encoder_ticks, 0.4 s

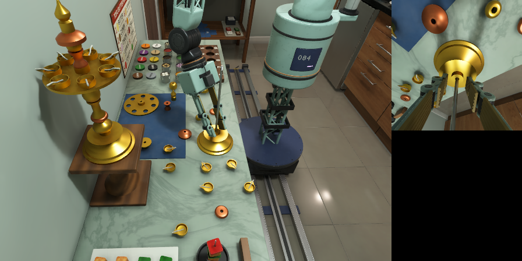R joints 57 56 115 66 33 -163, 526 -464 82, 38 34 -86, -67 74 0, 46. Torso joints 274. Camera 1197 -564 726, -71 2 -70, 3 100 1
2702,2684,3351,2795,2425,198,46,274

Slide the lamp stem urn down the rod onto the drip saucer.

2709,2670,3356,2773,2413,219,46,274
